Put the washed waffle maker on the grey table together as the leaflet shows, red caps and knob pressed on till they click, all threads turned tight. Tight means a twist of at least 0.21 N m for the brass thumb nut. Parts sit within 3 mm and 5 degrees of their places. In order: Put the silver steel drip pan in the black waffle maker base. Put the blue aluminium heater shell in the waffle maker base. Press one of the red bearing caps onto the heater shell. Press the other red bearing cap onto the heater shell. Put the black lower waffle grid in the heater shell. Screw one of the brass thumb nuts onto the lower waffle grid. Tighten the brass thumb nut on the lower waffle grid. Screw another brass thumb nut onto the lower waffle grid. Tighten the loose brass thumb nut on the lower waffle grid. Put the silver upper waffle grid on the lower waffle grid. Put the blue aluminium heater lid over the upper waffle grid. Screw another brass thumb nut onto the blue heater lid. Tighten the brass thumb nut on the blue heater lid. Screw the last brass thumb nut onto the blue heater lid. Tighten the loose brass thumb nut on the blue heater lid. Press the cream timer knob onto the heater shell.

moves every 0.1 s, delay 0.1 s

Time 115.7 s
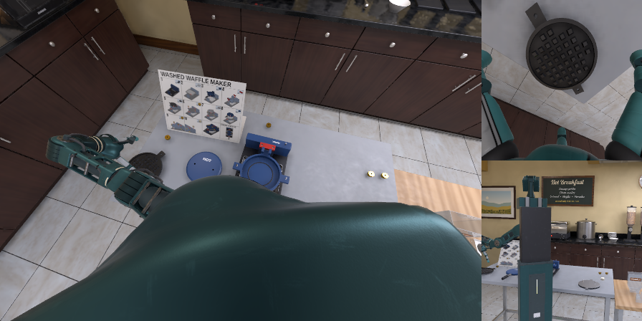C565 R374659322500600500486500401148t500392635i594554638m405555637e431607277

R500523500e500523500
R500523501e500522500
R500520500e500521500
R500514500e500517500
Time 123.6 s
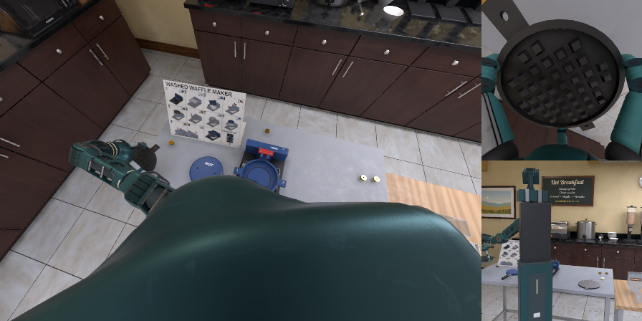C565 R378670324500600500485500401148t500404644i582547645m419547645e435611277

Rt501539510i455464509m535475509
Rt501539510i455464509m535475509
R501497500t501540510i455463509m534475509
R509496502500502500500t501540510i455463509m534475509
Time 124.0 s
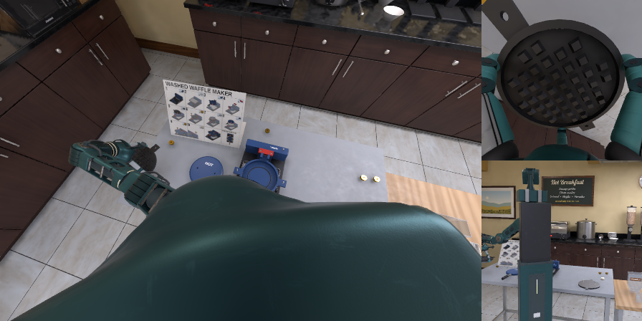C565 R378670323500600500485500401148t500404644i582547645m419547645e435611276

R519494504500506500500t501540510i455463509m534475509
R534493506500510500500t501540509i455463508m534475509
R546491508500513500500t501540509i455463508m533475509
R555492508500514499500t501540509i455463508m533475509
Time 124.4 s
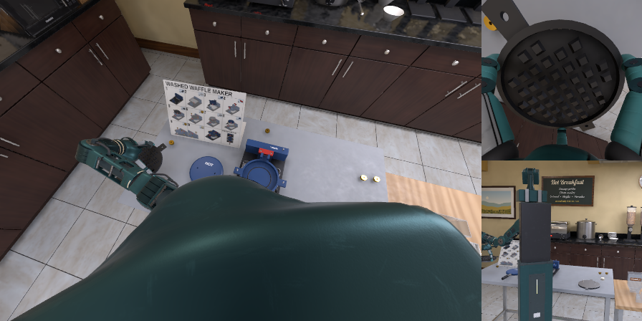C565 R389669326500600500475500403148t500404644i582547645m419547645e440616276

R556492507500515499500t501540509i455463508m533475509
R557493505500515500500t501540509i455463508m533475509
R556493504500515500500t501540509i455463508m533476509
R557493504500514500500t501540509i455463508m532476509
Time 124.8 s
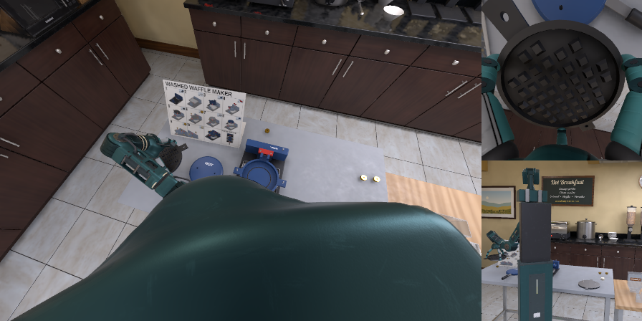C565 R412666329499600500455500411148t500405644i582547645m419547645e453627276

R557493504501513500500t501540509i456463508m532476509
R557493505503512500500t501540509i456463508m532476509
R557493505504512500500t501540509i456463508m532476509
R557493503503512500500t501540510i456463509m532476510
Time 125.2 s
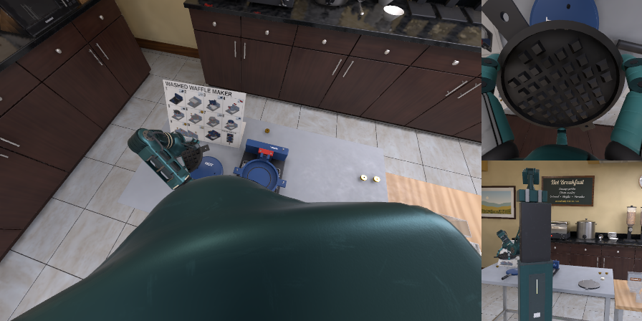C565 R436664331498600503438501421148t500405644i582547645m419547645e466635274

R556493501503511499500t501540510i456462509m531476510
R556494499502511499500t501540509i456462508m531476509
R556495496502512499500t501541509i456462508m531476509
R557495494501512499500t501541509i456462508m531476509
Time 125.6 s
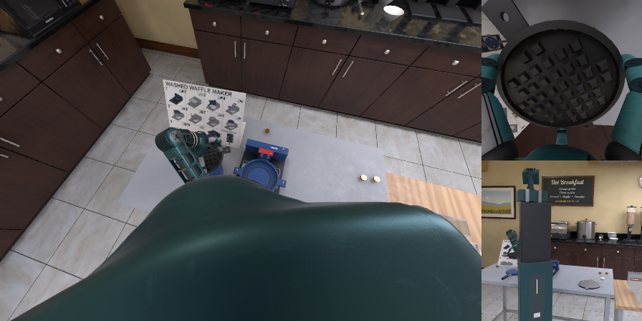C565 R459662332499600507426504433148t500405644i582547645m419547645e478640271

R556496491501512498500t501541509i456462508m531476509
R556496489500512498500t501541509i456462508m530476509
R555497488500511499500t501541509i456462508m530476509
R554498486499511499500t501541509i456462508m530476509
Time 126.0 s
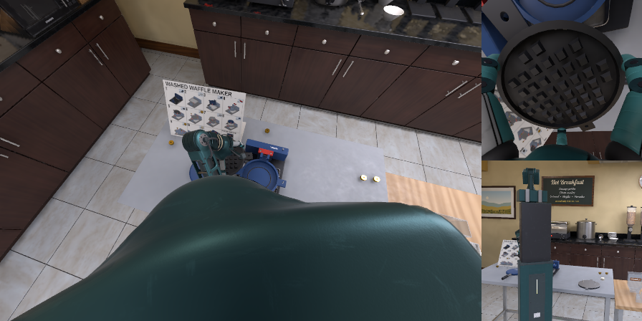C565 R483660328501600508416505447148t500405644i582547645m419547645e487643266

R554498484499512499500t501541509i456462508m530476509
R553499482498512499500t501541509i456462508m530476509
R552501479497513500500t501541509i456462508m530476509
R546504477496512501500t501541509i457462508m529476509
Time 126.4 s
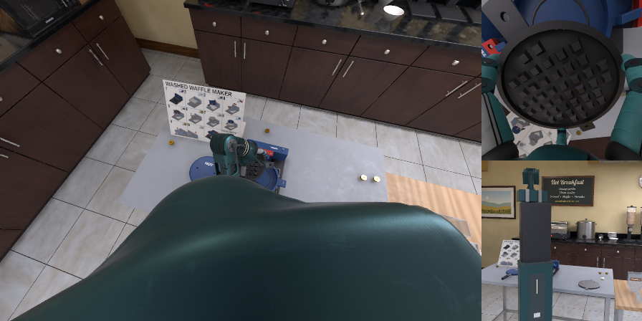C565 R506661322502600505408504462148t500405644i582547645m419547645e494644260

R538507476495511502500t501541509i457462508m529476509
R525510481496509501500t501541509i457462508m529476509
R511514489497505501500t501541509i457462508m529476509
R501511497t501541509i457462508m529476509
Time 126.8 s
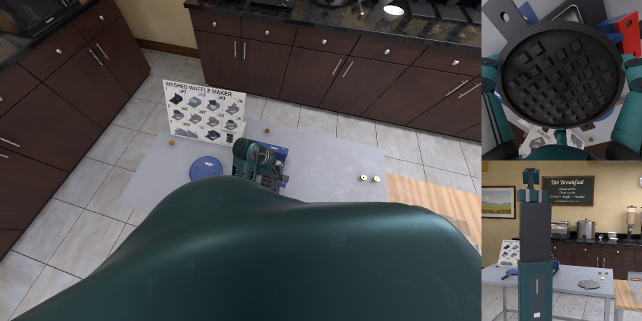C565 R520665313499600500403499476148t500405644i582547645m419547645e497645256

R499505499t501541509i457462508m528476509
Rt501541509i457461508m528476509
R500498500t501541509i457461508m528476509
Rt501541509i457461508m528476509
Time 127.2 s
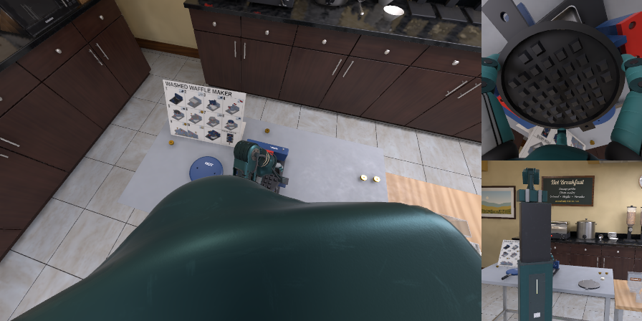C565 R520667312499600499403499476148t500405644i582547645m419547645e497645254

Rt502542509i457461508m528477509
Rt502542509i457461508m528477509
Rt502542509i457461508m527477509
Rt502542509i457461508m527477509
Rt502542509i457461508m527477509
Rt502542509i458461508m527477509
R500503500500500499500t502542509i458461508m527477509
R500509500t502542509i458461508m527477509
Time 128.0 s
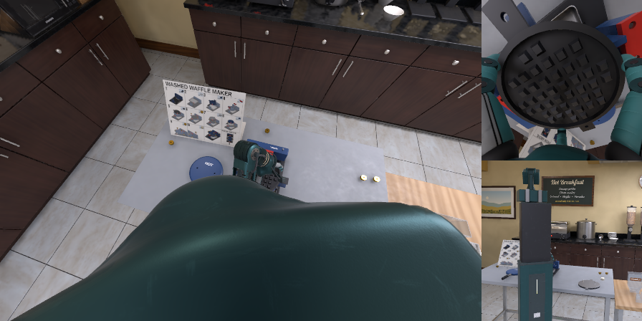C565 R520667313499600499403499476148t500405644i582547645m419547645e497645254

R500511500500500499500t502542509i458461508m527477509
R500508500t502542509i458461508m527477509
R500506499t502542509i458461508m526477509
R500505499t502542509i458461508m526477509
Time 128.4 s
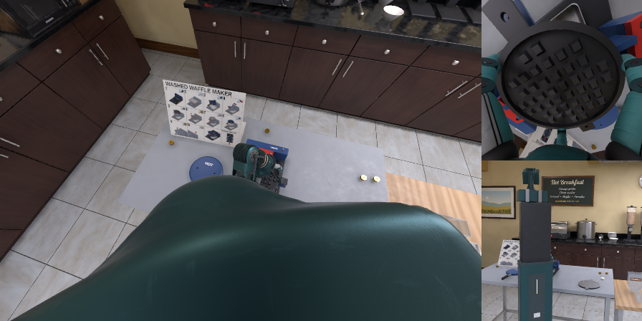C565 R520672313500600499403500476148t500405644i582547644m419547645e497645251

R500503500t502542509i458461508m526477509
Rt502542509i458461508m526477509
R500499500t502542509i458461508m526477509
Rt502542509i458461508m526477509
